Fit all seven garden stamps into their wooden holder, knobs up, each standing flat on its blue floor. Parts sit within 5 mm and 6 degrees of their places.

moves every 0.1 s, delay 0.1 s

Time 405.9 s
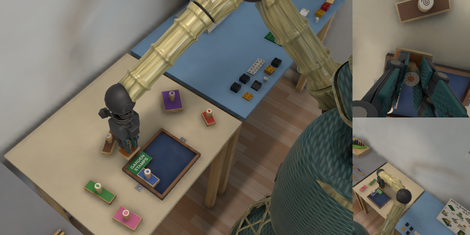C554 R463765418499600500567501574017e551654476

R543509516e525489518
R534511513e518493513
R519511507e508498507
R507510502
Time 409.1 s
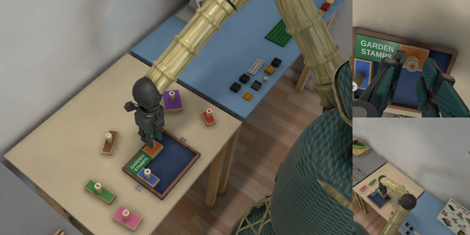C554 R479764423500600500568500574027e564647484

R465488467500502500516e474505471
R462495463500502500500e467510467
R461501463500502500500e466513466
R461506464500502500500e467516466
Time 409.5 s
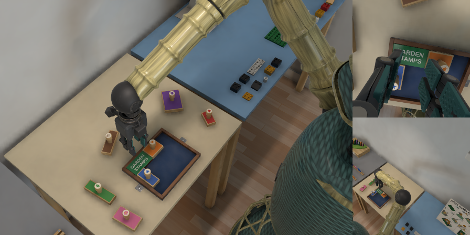C554 R465757410500600500570500572044e554649472

R462508464500502501500e468518466
R462510463500502501500e468521466
R464513465500502501500e470523467
R469516470500502501500
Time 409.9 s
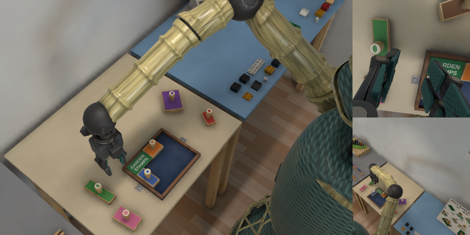C554 R448760395501600500572499570043e540657457

R476517477
R486515488499501501500
R495511497
R500505501
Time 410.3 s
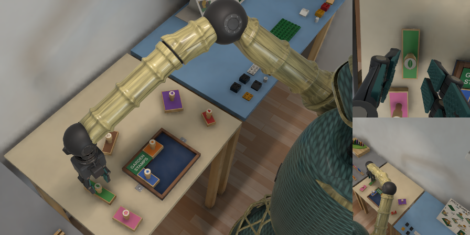C554 R438767385501600500573499568043e531665447

R501501500
hold
hold
R500511500
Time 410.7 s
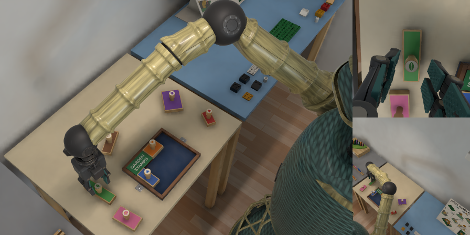C554 R438768385500600500573500568043e530665447

R500521500501500500487e493509500
R500522500
R500516500
R501509500
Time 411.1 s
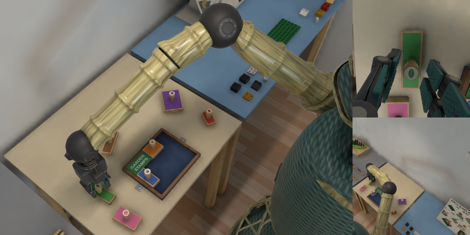C554 R438775385500600501573499568032e528668447

R500504500
hold
R500500499500500500479
R500500499
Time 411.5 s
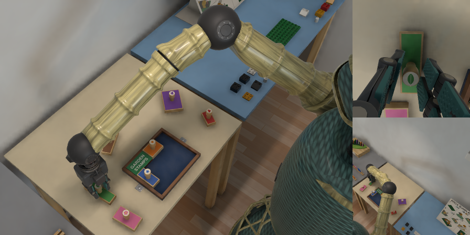C554 R438777385500600501573499568030e528669447

hold
hold
hold
hold
R501493501499496500500
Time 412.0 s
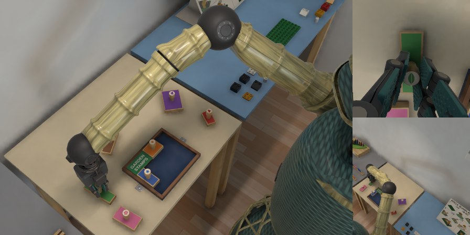C554 R438777385500600501573499568018e527669446

R502485502499490500500
R506476504500486501500
R511472506500483500500e511490517
R516473508500481500500e513490522
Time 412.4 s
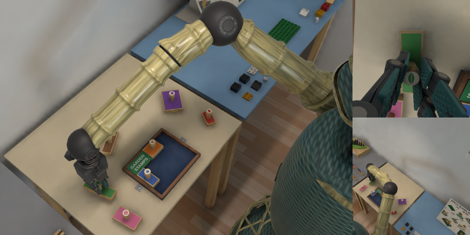C554 R439772386499600500564500577018e530667449

R517476512500480500500e514490524
R520478513500480499500e515490524
R522480513500481499500e515491525
R523483514500481500500e516492526
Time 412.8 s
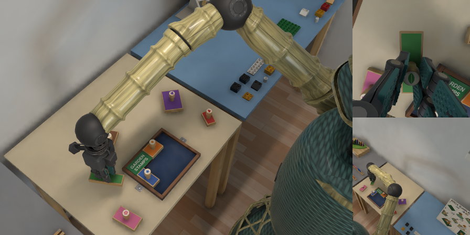C554 R446761390500600500539500592018e536662459

R524485515500481500500e517493527
R526487516501481500500e517495528
R526489515500481499500e517496528
R527491516500481499500e517497528
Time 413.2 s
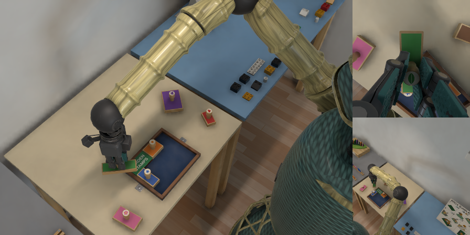C554 R457754396499600500511500599018e544659471

R527493516500481499500e517499528
R527496517500480499500e517501528
R527499517500480499500e516503528
R527502516500481500500e515504528
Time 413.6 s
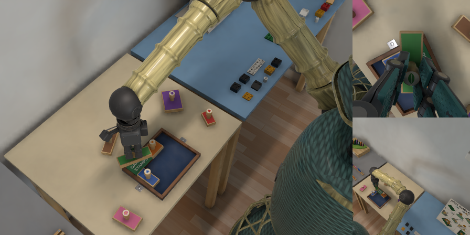C554 R469752403500600500482500598018e551658484

R527506516500481500500e514506527
R525512515501481500500e511509525
R521517513501482499500
R515523509500486499500
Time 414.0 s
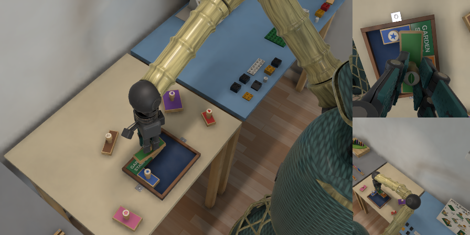C554 R480754411499600500454499589018e558660495

R510527506500492499500
R505526502500497500500e494511505
R501521500500499500500
R500515500
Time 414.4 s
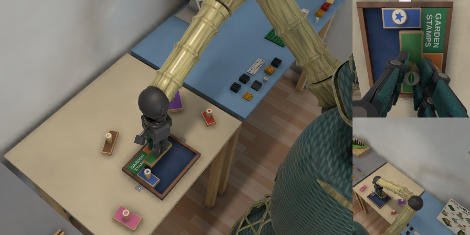C554 R485765413500600501442500582018e557665500

R500510500
hold
R500501499
hold
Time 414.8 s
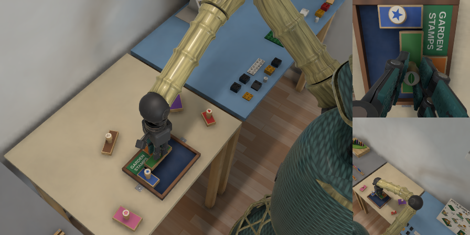C554 R485770414501600500442500582017e555667500

hold
R500500500
R500502500
R501504499501500500500
R501505499
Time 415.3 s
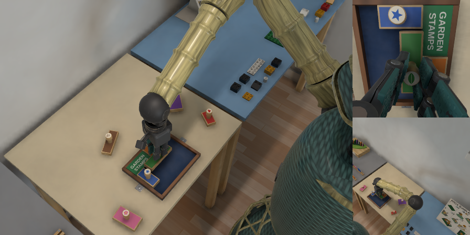C554 R485771414500600501442500582017e555667500

R500504499
R500504500
R500503500
R500503499
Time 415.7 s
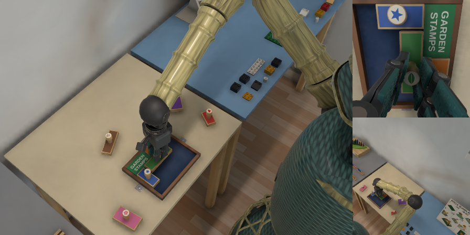C554 R485773413501600501442499582017e554667499

R500504499
R499505500
R498505500e497505501
R498504500
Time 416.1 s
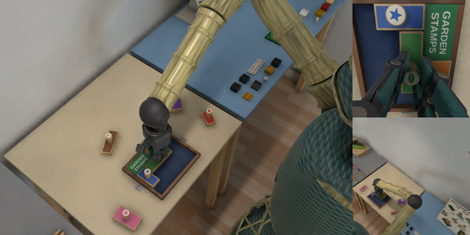C554 R485775413501600501442499582017e553668498

R499504500
R500503500
R500502500
hold
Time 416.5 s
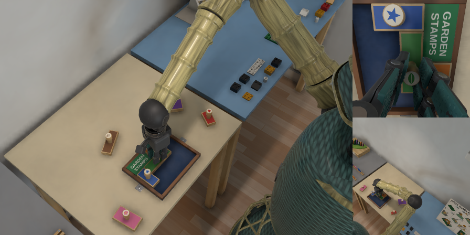C554 R484776413500600501442499582017e552669499

hold
R500501500500500500510
R500501500500500500509
hold
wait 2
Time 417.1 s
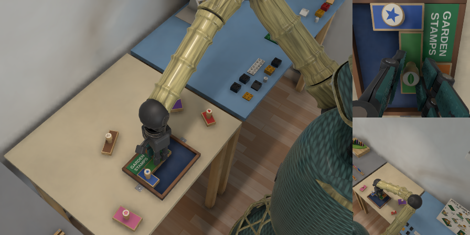C554 R484776413500600501442499581027e552669499

hold
R500480500
R501462501e515487503
R508458507500496500500e521488511
R516468515500491500500e525493519
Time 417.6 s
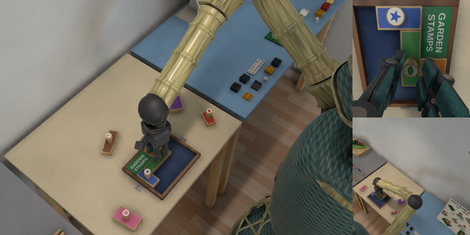C554 R484768413500600501442499581027e556666499

R524479525500488500500e531498528
R531487531500488500517e536502533
R534494534500488500500e538506535
R535498535500487499500e539509536
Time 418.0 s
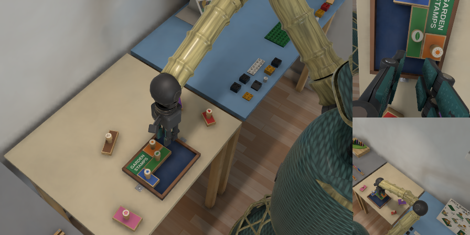C554 R494758423500600501430499572031e569665510

R536502535500487499500e539512535
R536504535500488499500e540515534
R536507535500488500500e542517532
R535508534500487500500e543519531
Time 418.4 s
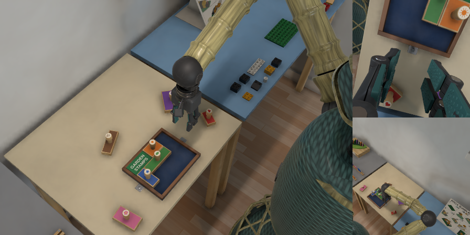C554 R509758438500600500418500557044e586670526

R535510534501487499500e542521529
R534512533501488499500e541523526
R529515528500489499500e536523522
R523516522500491499500e527520517
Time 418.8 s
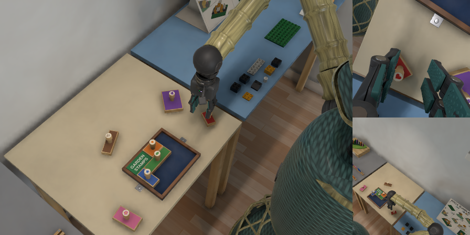C554 R524762453499600500409499541044e605679539

R512514512501495500500e513512509
R504510503e502505503
R500505499
hold
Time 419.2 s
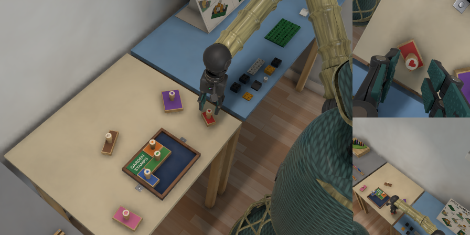C554 R531768459499600500406499533044e613685544

hold
R499510499
R499520498500500499487
R499521499
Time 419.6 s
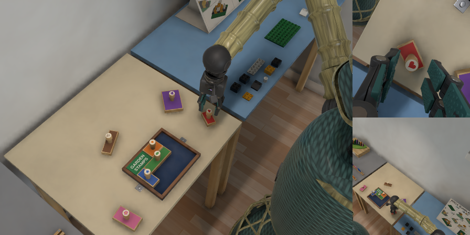C554 R530770458499600500406499533044e611685544

R500516499
R500509499
hold
R500501500
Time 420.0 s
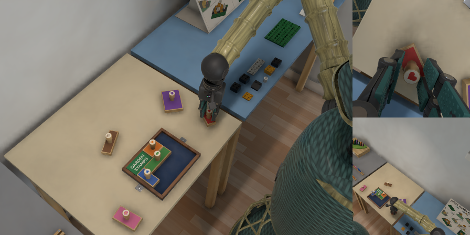C554 R530777458500600500406500533031e608687544

R500500500500500500479
hold
hold
hold
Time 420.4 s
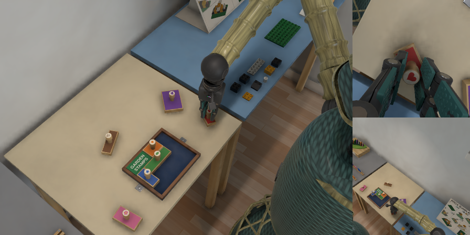C554 R530778458500600500406500533019e608687544

hold
hold
R498491496500504500500e499498498
R494483491500509500500e495491494
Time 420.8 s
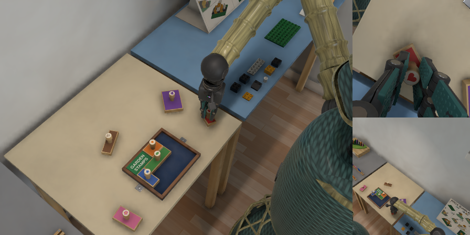C554 R530777458500600500406500534018e608687544

R486478482500514500500e484481487
R480477474500517500500e474475480
R477479469500519500500e469473476
R476481468500519500500e468475474
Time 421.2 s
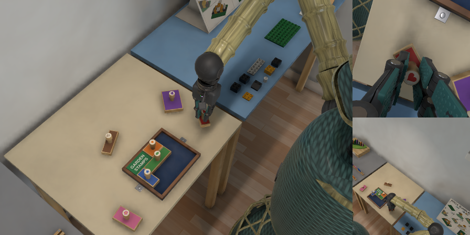C554 R523768450500600500415500553018e602680538

R475483468500519500500e468476472
R475486467499518500500e469478471
R475488466499518501500e470479470
R475489466500519501500e471480469
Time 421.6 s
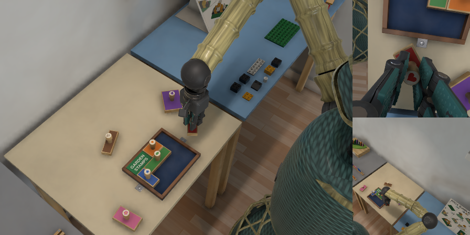C554 R513761436501600500434500575018e588669526

R475490466500519500500e471482467
R474492466500519500500e472483466
R474495466499519501500e473485465
R474497466499519501500e473487465
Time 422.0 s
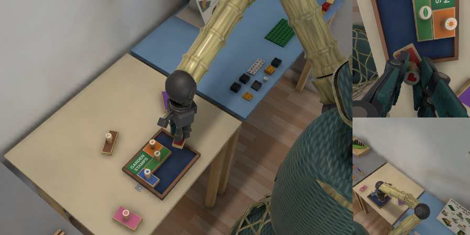C554 R502757421500600501458499591018e574661511

R474501466500518500500e472489464
R475507467500517500500e472492464
R480515473500513501500e475498471
R487522481499508501500
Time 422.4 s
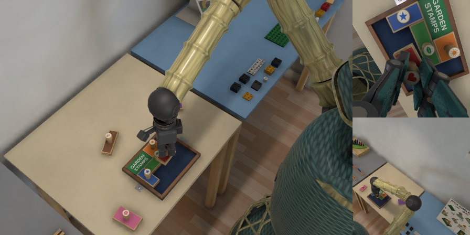C554 R491759406501600501483499599018e562656495

R493523491
R498521498
R501515500500500500500
R501510500
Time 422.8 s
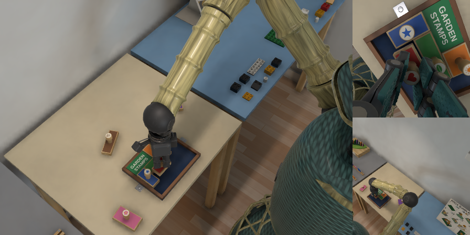C554 R488768403500600500488500599018e555658489

R500505500
hold
hold
hold
R500500500
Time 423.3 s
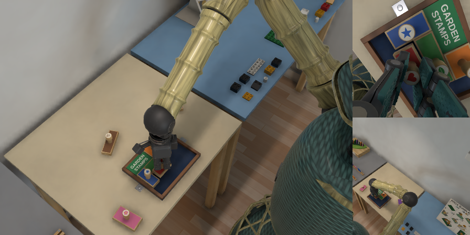C554 R488770403500600500488500599018e554659488

R500501501
R501503501499500501500
R501505501e499504504
R500506500e497505502
R499506500
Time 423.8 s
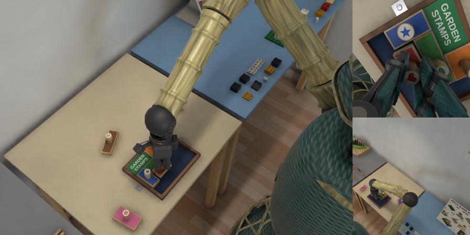C554 R489772403499600499488501599018e554659489

R499505499
R500504499
R499505500
R499506500
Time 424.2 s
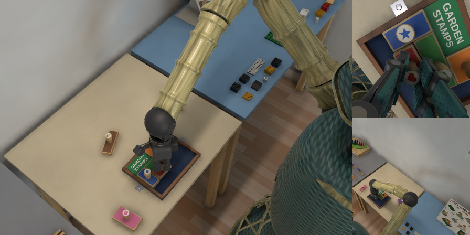C554 R488774403499600499488501599018e553660489

R500505500
R500503499
R500501499
hold
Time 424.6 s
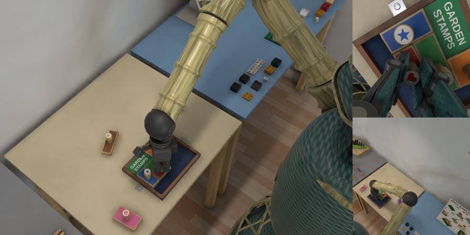C554 R488776403499600499488500599018e552661489

hold
R500500500500500500510
R500500500500500500509
hold
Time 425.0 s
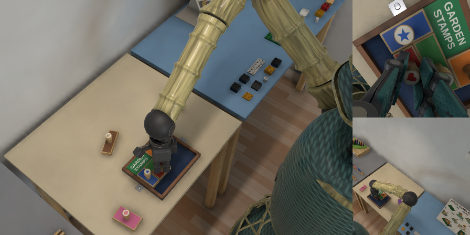C554 R488776403499600500488500599026e552661488

hold
hold
R500500499
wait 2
R500497500
